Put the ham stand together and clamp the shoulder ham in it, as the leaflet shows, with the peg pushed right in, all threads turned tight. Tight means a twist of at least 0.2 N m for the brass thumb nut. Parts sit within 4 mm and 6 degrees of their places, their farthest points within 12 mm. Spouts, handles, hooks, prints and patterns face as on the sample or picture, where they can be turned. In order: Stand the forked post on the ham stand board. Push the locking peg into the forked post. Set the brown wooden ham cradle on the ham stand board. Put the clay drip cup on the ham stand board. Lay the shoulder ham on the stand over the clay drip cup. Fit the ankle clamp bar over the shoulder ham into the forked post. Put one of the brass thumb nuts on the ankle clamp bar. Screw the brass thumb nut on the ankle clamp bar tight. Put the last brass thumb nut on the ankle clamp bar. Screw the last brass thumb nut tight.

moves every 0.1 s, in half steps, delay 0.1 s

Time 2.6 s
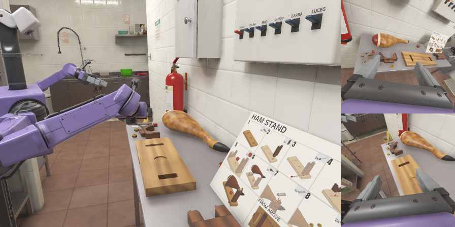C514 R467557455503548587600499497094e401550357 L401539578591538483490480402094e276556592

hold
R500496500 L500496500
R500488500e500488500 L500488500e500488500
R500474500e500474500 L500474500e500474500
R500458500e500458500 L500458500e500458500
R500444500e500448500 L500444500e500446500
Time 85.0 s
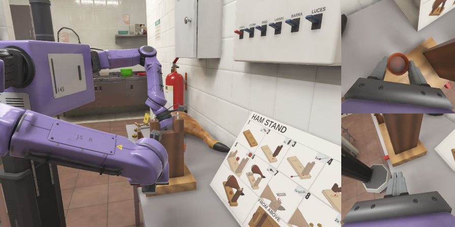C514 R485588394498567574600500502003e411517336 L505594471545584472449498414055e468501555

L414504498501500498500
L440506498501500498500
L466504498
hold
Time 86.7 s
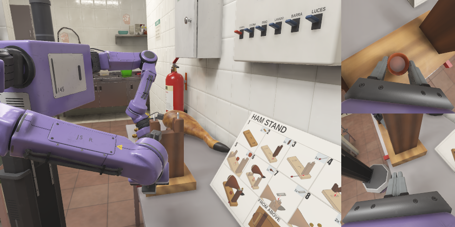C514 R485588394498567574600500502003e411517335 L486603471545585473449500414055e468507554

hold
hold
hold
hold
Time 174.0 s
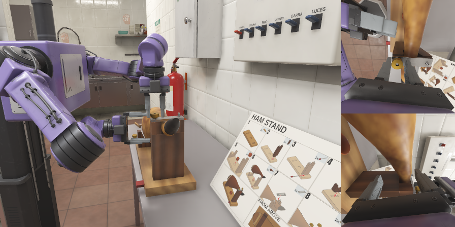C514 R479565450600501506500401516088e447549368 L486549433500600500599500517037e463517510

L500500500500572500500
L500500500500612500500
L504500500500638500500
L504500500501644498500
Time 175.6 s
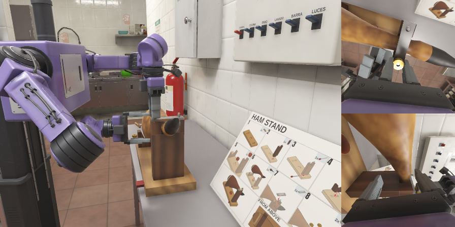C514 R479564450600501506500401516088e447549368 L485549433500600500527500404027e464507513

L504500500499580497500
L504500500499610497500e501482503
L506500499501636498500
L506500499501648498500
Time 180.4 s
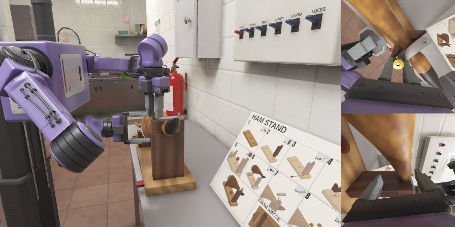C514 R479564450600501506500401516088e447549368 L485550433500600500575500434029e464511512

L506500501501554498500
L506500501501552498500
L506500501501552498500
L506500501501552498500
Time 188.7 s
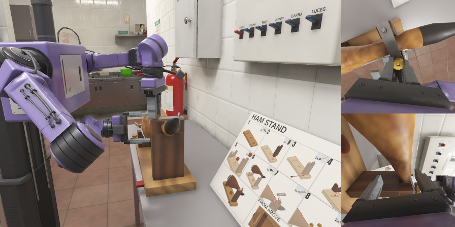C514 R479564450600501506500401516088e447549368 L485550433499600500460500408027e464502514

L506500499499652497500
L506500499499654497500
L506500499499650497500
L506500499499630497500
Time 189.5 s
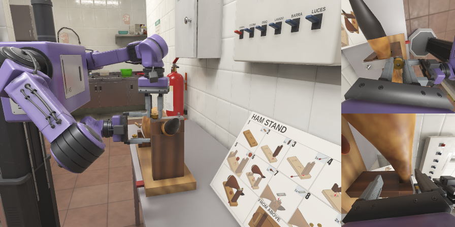C514 R479564450600501506500401516088e447549368 L485550433499600501401499513027e463495514

L503500499498390499500e504522500
L500500500498366499500
L499500502498354499500
L500500500498350499500
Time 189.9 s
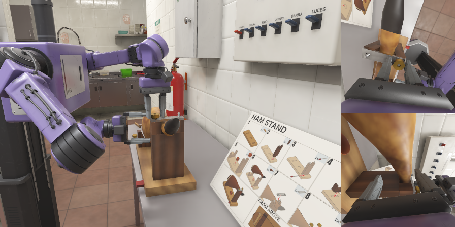C514 R479565450600501506500401516088e447549368 L486550433500600500409500458037e463498514

L500500500500350500500
L500500500500350500500
L500500500500350500500
L500500500500348500500e501534498
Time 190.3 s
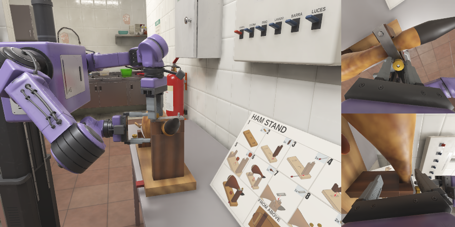C514 R479565450600501506500401516088e447549368 L486550433500600500468500405037e464502514

L500500500500354500500
L500500500500380500500
L500500500500410500500
L498500499500434500500
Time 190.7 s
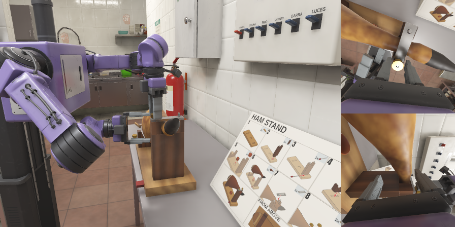C514 R479565450600501506500401516088e447549368 L486550433500600500541500409037e464506513

L500500500500444500500
L500500500500448500500
L500500500500450500500
L500500500500450500500
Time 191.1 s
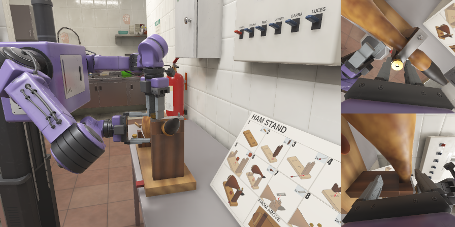C514 R479565450600501506500401516088e447549368 L486550433500600500568500427037e464508513

L499500502500450500500
L500500500500450500500
L500500500500450500500
L500500500500450500500
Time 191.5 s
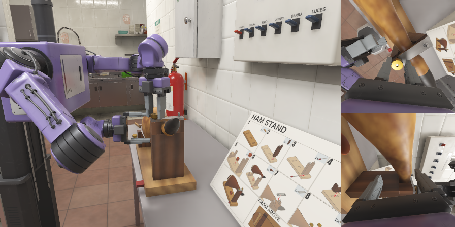C514 R479565450600501506500401516088e447549368 L486550433501600500585500448037e464510513

L500500500500450500500
L500500500500452500500
L499500502500452500500
L499500502500452500500
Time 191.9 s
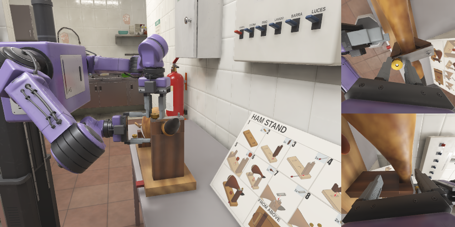C514 R479565450600501506500401516088e447549368 L486550433500600500596500473037e464512512

L500500500500450500500
L500500500500450500500
L498500499500448500500
L498500499498444499500
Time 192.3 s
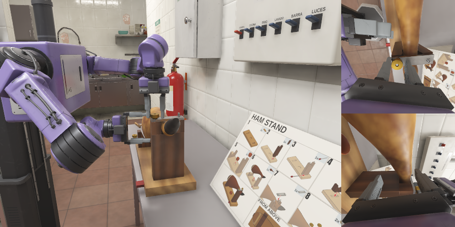C514 R479565450600501506500401516088e447549368 L486550433500600500600500500037e464513512

L498500499500444500500
L500500500500476500500
L500500500500520500484
L500500500500574500500
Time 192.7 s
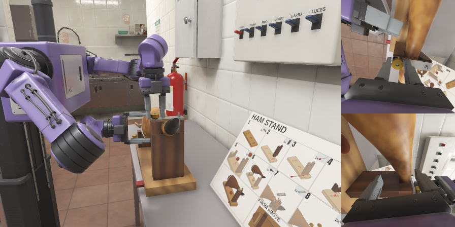C514 R479565450600501506500401516088e447549368 L486550433500600500597500523037e463515511

L500500500500612500500
L500500500500492500500
hold
hold
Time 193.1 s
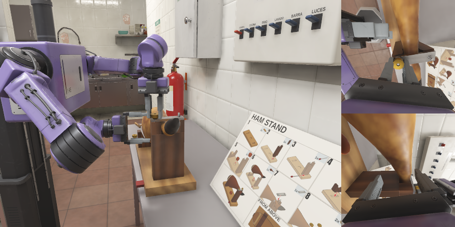C514 R479565450600501506500401516088e447549368 L485550433500600500600500496027e464513512

hold
hold
L502500501500498500490
hold
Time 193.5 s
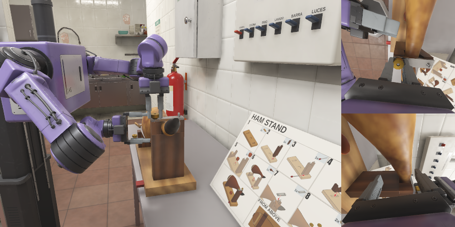C514 R479565450600501506500401516088e447549368 L485550433500600500599500515027e463515511

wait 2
L502500501500502500500
L502500501500510500500
L502500501500522500500
L502500501500536500500
L501500503500544500500
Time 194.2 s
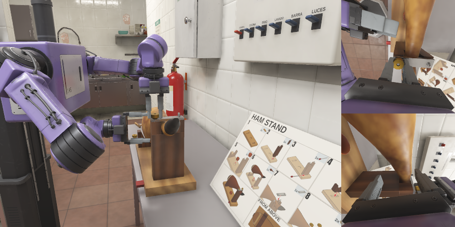C514 R479565450600501506500401516088e447549368 L485550433500600500599500511027e463514511

L501500503500550500500
L501500503500550500500
L501500503500544500500
L500500500500496500500
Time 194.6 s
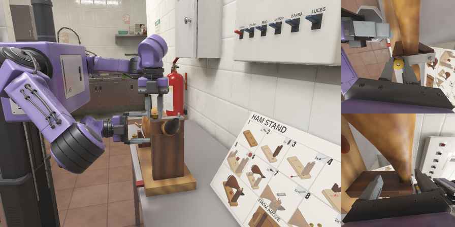C514 R479565450600501506500401516088e447549368 L485550433500600500599500487027e464513512

hold
hold
hold
hold
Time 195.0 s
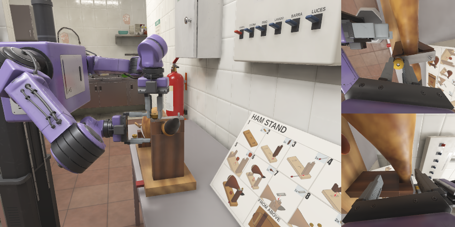C514 R479565450600501506500401516088e447549368 L485550433500600500599500487027e464513512

L502500501500496500517
hold
hold
L500500500
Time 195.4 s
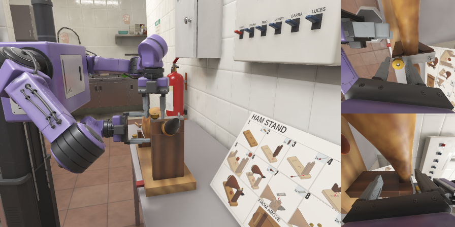C514 R479565450600501506500401516088e447549368 L485550433500600500599500489044e464513512

hold
hold
L497498501500500500479
L496498502
L496498502
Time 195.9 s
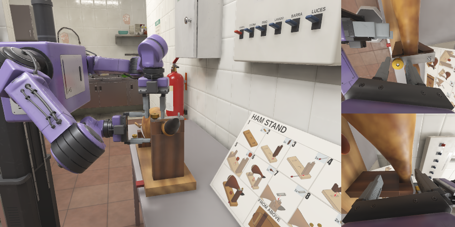C514 R479565450600501506500401516088e447549368 L485550433500600500599500490029e464513512

hold
hold
L496498502500502500494
L496498502500510500500
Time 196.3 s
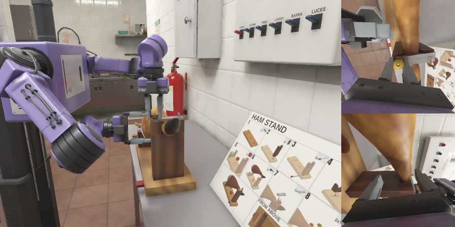C514 R479565450600501506500401516088e447549368 L485550433500600500599500490027e464513512

L497498501500522500500
L497498501500534500500
L497498501500544500500
L497498501500542500500
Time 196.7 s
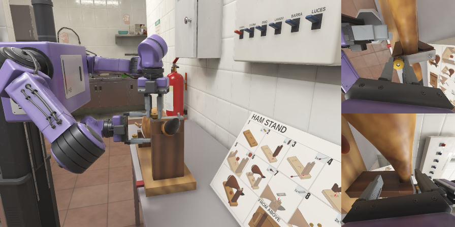C514 R479565450600501506500401516088e447549368 L485550433500600499598500480027e464513513

L498500499500490500500
hold
hold
hold
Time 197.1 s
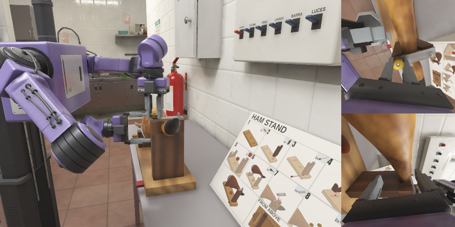C514 R479565450600501506500401516088e447549368 L485550433500600500597500477027e464512513

hold
L498500499500496500517
hold
L500500500
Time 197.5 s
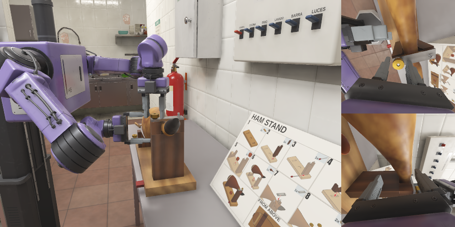C514 R479565450600501506500401516088e447549368 L485550433500600500598500480044e464512512

hold
hold
hold
hold
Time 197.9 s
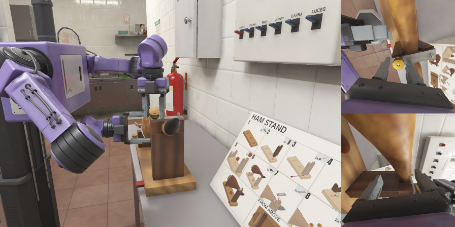C514 R479565450600501506500401516088e447549368 L485550433500600499598500481044e464512513

L499490502
L499476502
L495456508501502503500
L488440519499508506500
L479428541499516513500
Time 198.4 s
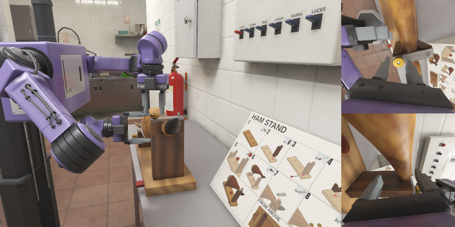C514 R479565450600501506500401516088e447549368 L485546434499600500598501481044e464511513

L467426564496524518500
L456436588495530523500
L449450607494534525500
L445470621494536525500
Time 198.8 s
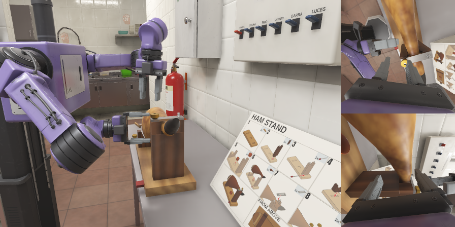C514 R479565450600501506500401516088e447549368 L480535443490599498594509468044e465505520

L444486630493536522500
L445504633494534517500
L447516634493532515500
L449528634494530513500
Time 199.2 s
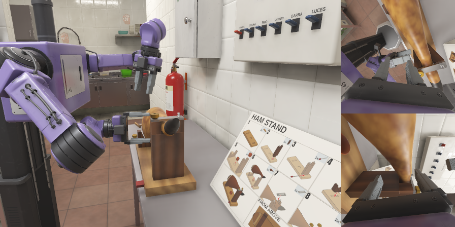C514 R479565450600501506500401516088e447549367 L472533463479598497585517451044e463506539

L452536633494530510500
L453544631495528508500
L454550629494528506500
L455556628493526503500
